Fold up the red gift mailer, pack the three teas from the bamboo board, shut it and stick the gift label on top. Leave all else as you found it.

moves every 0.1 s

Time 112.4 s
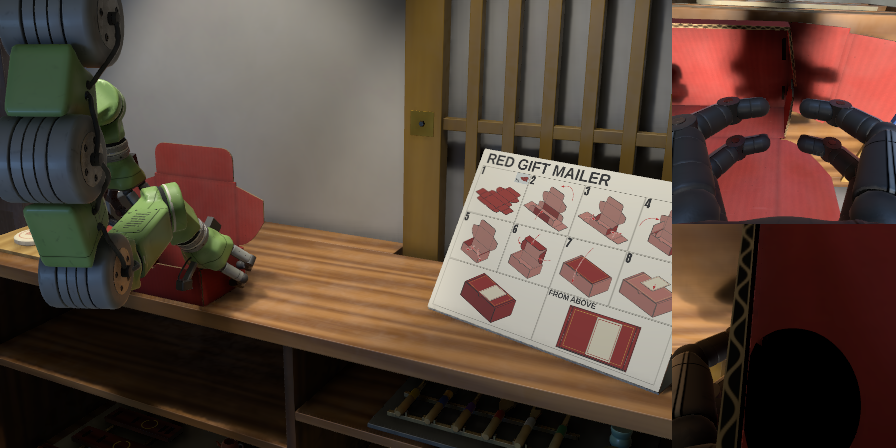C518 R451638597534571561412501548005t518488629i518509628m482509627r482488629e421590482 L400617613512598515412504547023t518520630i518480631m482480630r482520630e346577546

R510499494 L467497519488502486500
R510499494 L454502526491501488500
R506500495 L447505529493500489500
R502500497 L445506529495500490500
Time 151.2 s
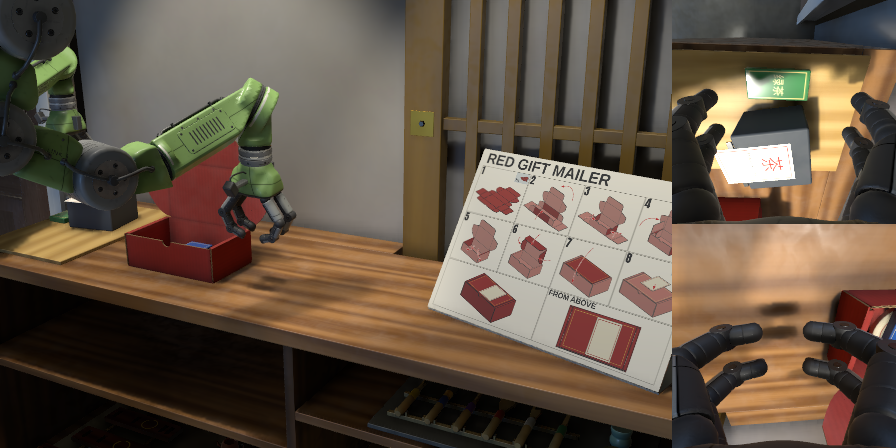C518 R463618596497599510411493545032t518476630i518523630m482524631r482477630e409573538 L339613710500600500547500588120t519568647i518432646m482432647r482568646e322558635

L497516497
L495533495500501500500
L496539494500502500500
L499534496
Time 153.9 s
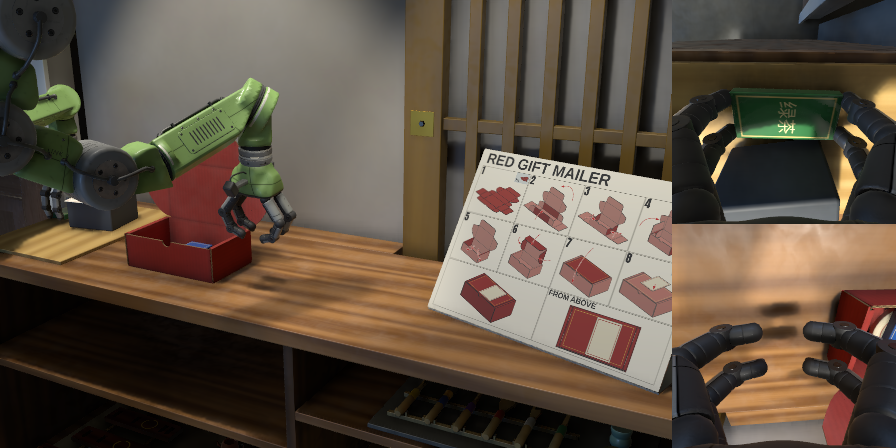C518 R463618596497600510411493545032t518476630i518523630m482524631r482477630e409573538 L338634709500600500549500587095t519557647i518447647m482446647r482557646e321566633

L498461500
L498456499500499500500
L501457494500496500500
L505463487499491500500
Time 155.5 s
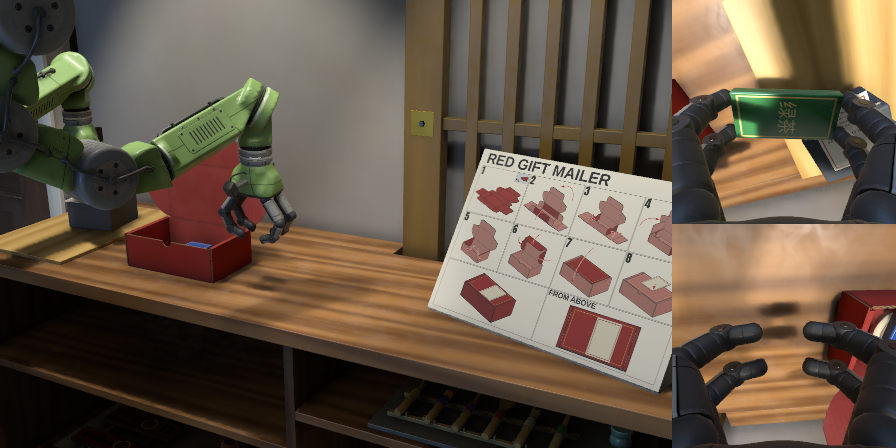C518 R463619596497599510411493545032t518476630i518523630m482524631r482477630e410573538 L364613661500600502431499573095t519557647i518447647m482446647r482557646e324567597

L526501462499475499500
L532501464499478500500
L540501466499484500500
L548501468499490499500
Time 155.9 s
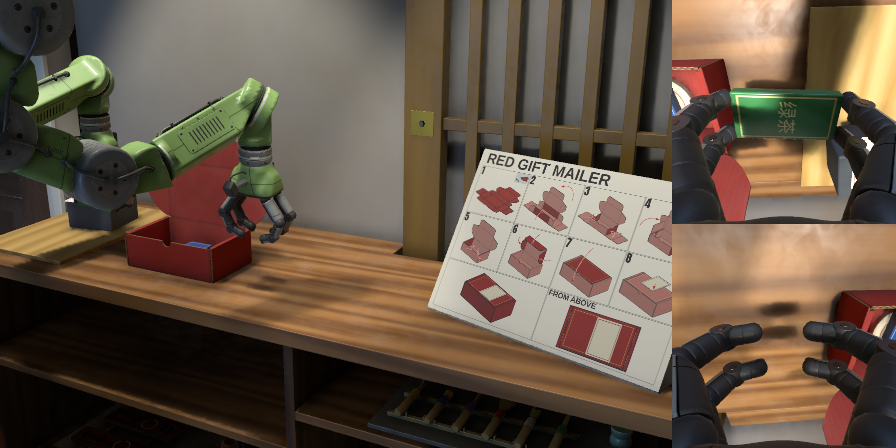C518 R463618596497599510411493545032t518476630i518523630m482524631r482477630e410573538 L380613646499600501414499551095t519557647i518447647m482446647r482557646e326564591

L556501471499495499500
L560502472
L562501473
L562502474
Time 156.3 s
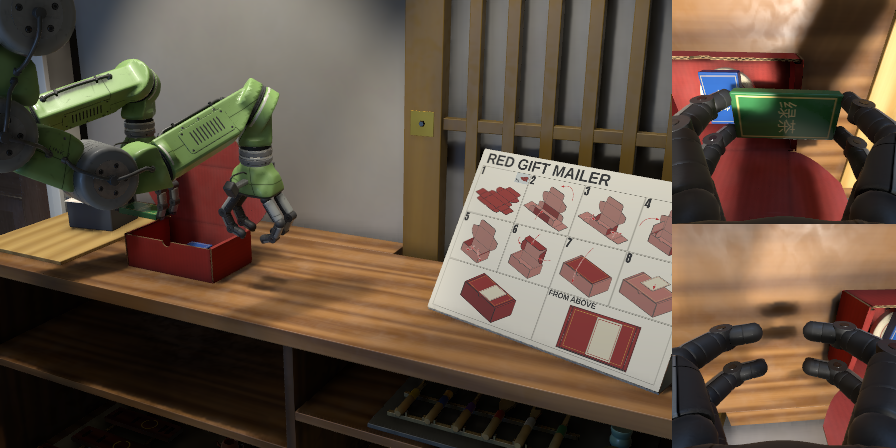C518 R463619596497600510411493545032t518476630i518523630m482524631r482477630e410573538 L405614635499600500412499548095t519557647i518447647m482446647r482557646e339561593

L560504477e542492505
L554505482
L533503489
L511499496
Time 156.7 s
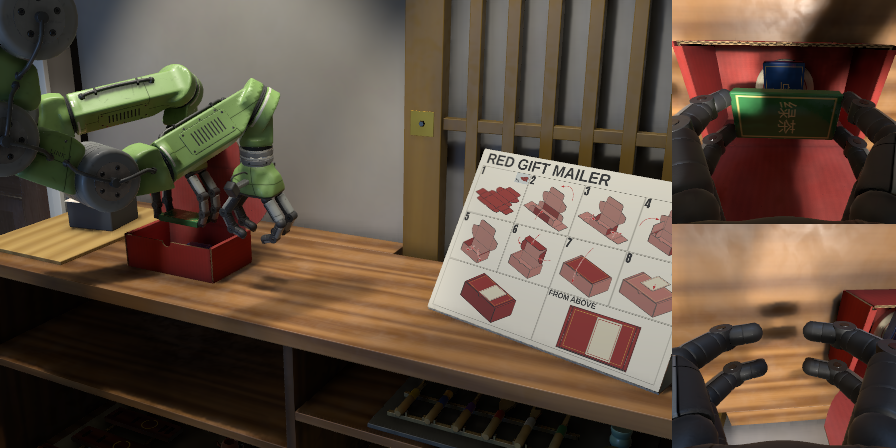C518 R464619596497599510411493545032t518476630i518523630m482524631r482477630e410573538 L424616628499600500412499548095t519557647i518447647m482446647r482557646e355557594

hold
hold
hold
hold
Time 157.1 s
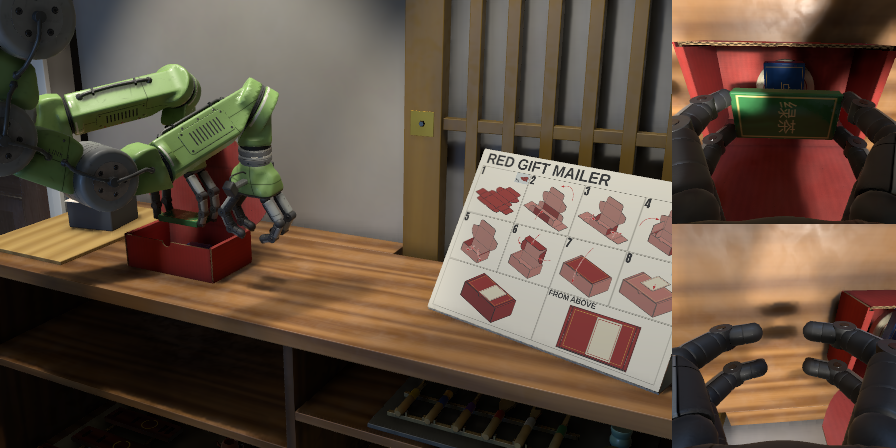C518 R463618596497599510411493545032t518476630i518523630m482524631r482477630e410573538 L424616628500600500412500548095t519557647i518447647m482446647r482557646e354557594

hold
L499500500
hold
hold
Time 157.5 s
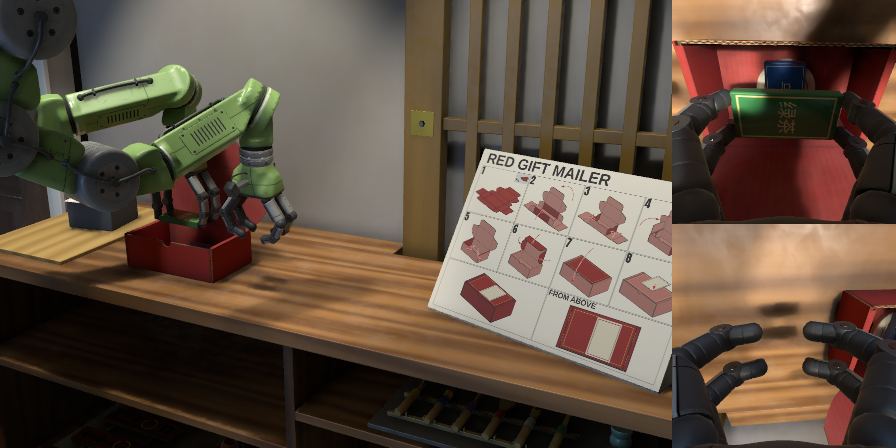C518 R463619596497599510411493545032t518476630i518523630m482524631r482477630e410573538 L424616628500600500412500548095t519557647i518447647m482446647r482557646e354557594

hold
hold
L499514501
L500529503
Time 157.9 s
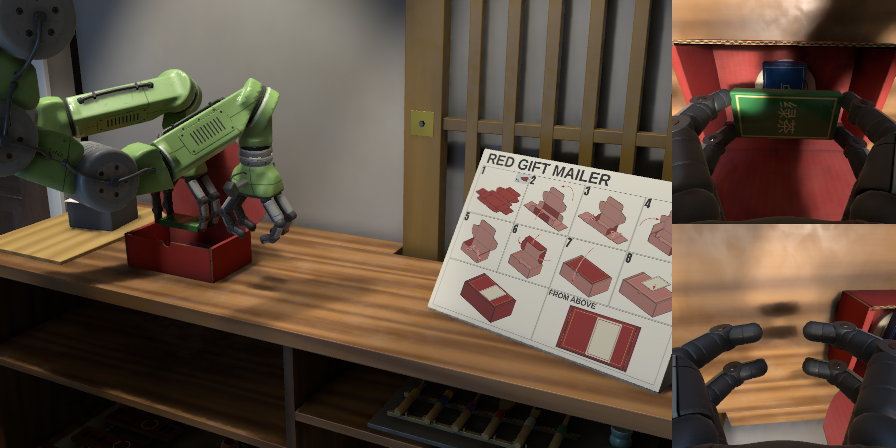C518 R463618596497599510411493545032t518476630i518523630m482524631r482477630e410573538 L424621629499600500412499548095t519557647i518447647m482446647r482557646e355558594

L500532503
L500525502
L499518501
L499511500t500492501i500515500m500515500r500480501
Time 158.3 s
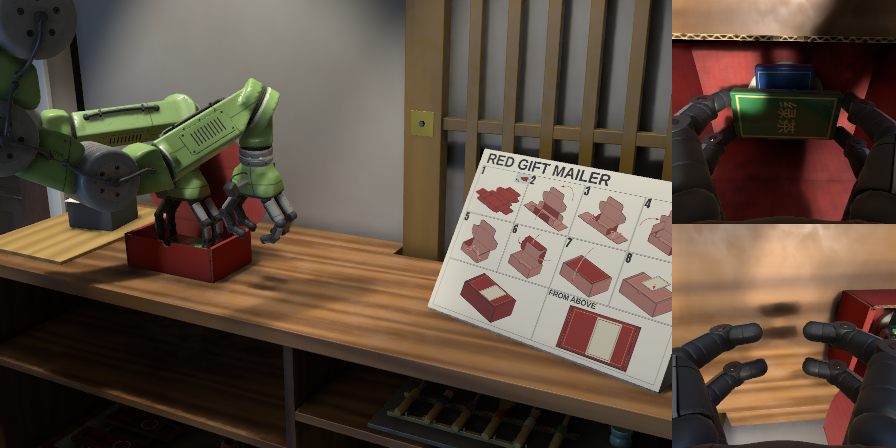C518 R463619596497599510411493545032t518476630i518523630m482524631r482477630e410573538 L424631630499600500412499548095t519557647i518447647m482446647r482557646e355562595

L499505499t500497501i500505501m500505501r500493501
L499501499t500501500i500499500m500499500r500501500
Lt500501500i500499500m500499500r500501500
Lt500502500i500498500m500498500r500502500
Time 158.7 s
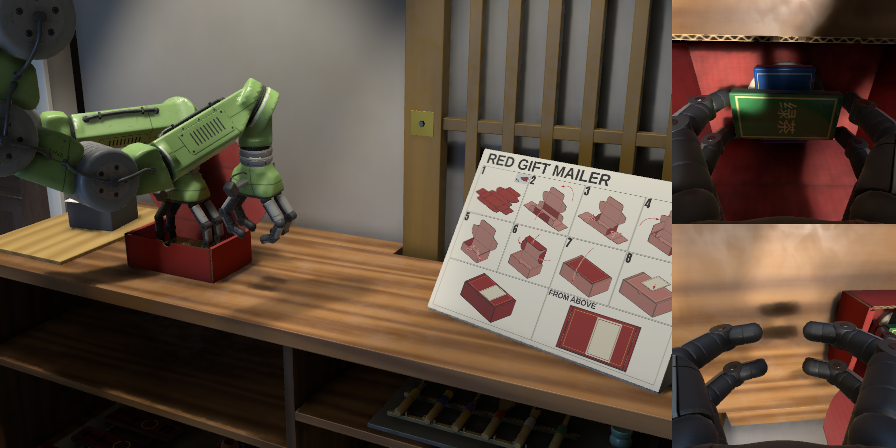C518 R463619596497599510411493545032t518476630i518523630m482524631r482477630e410573538 L424632630500600500412500548099t519559647i518445647m482445647r482559646e355563595

Lt500502500i500498500m500498500r500502500
Lt500505500i500493500m500493500r500505500
Li500493500m500493500r500504500
Lt500502499
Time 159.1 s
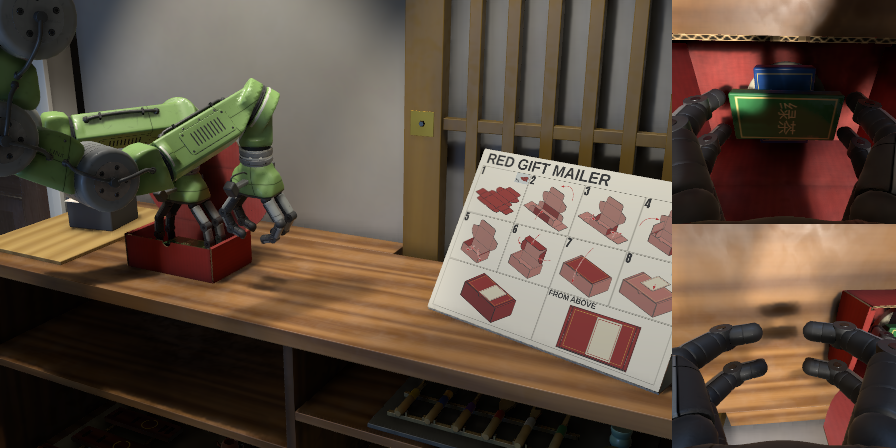C518 R463618596497599510411493545032t518476630i518523630m482524631r482477630e410573538 L424632630500600500412500548110t519564647i518438647m482437647r482564646e355563595

hold
hold
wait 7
R497492503500492500500 L497480496
R495484507501484500500 L494461494t500496500i500502499m500502499r500496500
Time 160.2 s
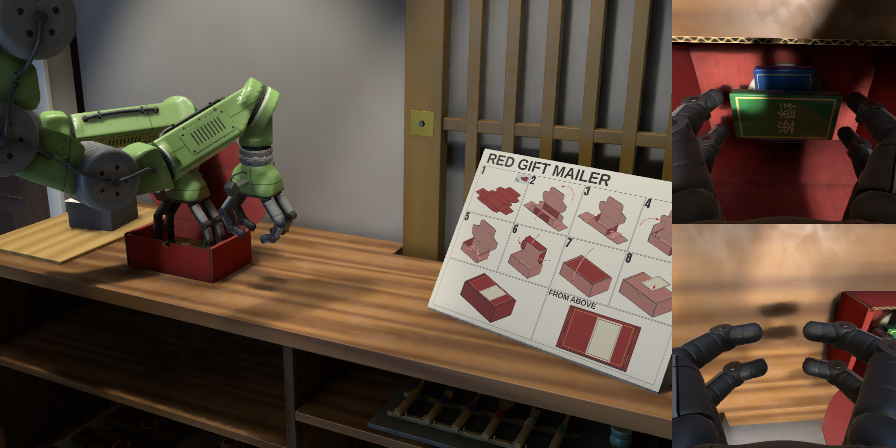C518 R463618596496599510409493541032t518476630i518523630m482524631r482477630e410573539 L424629629500600500412500548110t519564646i518437647m482437647r482564646e355562595

R494480508501481500500 L490457496501503498500t500490500i500507499m500507499r500491500
R493481508501481500500 L484464500501507495500t500488500i500511500m500512500r500487500
R494482508501481499500 L475473507502512491500t500491500i500513500m500513500r500487500
R494482508501481499500 L468481514504517488500t500495500i500513500m500513500r500487500
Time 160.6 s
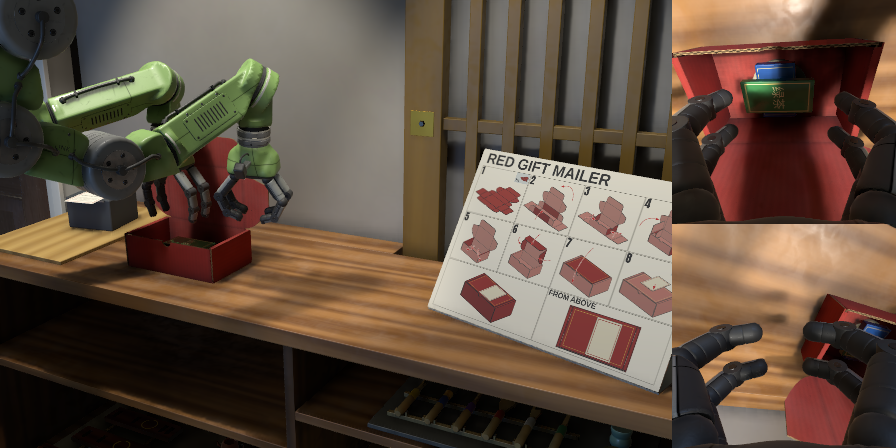C518 R461610600494599510401493513032t518476630i518523630m482524631r482477630e412569542 L418614630508600502418506557088t519552647i518448646m482448646r482551646e345561592

R494481509501480500500 L463486517504520486500t500496500i500512500m500512500r500487500
R494481509501480500500e505482507 L462487519504521485500t500495500i500512500m500512500r500487500e459520492
R495482508501481500500e504482507 L462487519505522485500t500493500i500512500m500512500r500488500e462519492
R495482507501482500500e504486507 L462488519505522485500t500492500i500512500m500512500r500488500e467514492
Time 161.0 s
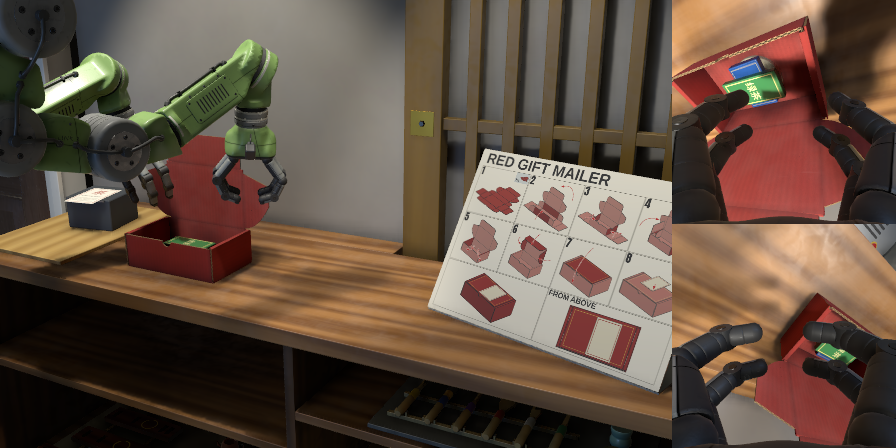C518 R459602604491599509402493484032t518476630i518523630m482524631r482477630e413563544 L403608637531595503442517579067t519546647i518462646m482463646r482536646e327569588

R495482508501481500500e505489508 L463488518505521485500t500491500i500512500m500512500r500488500e472511494
R496483509501481500500 L463488519505521485500t500489500i500510500m500510500r500495500
R497486512501481500500 L465489519505521485500t500488500i500505500m500505500r500495500
R499488515501481500500 L470490520505521485500t500488500i500503500m500503500
